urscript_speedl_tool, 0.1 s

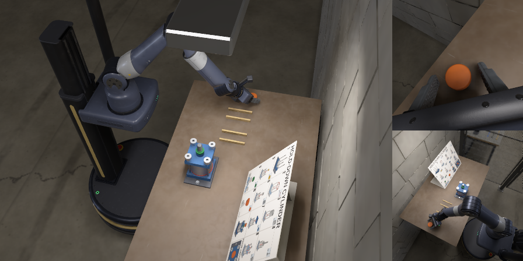R 190 1320 1234, 60 70 40, 55 0 -83, 70. Base. Camera 1345, -4 78 62, 100 5 0

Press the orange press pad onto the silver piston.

speedl(in_tool([0.000, 0.000, 0.000, 0.00, 0.00, 0.00]), a=5)
rq_move(93)
set_base([0.000, 0.000, 0.00])
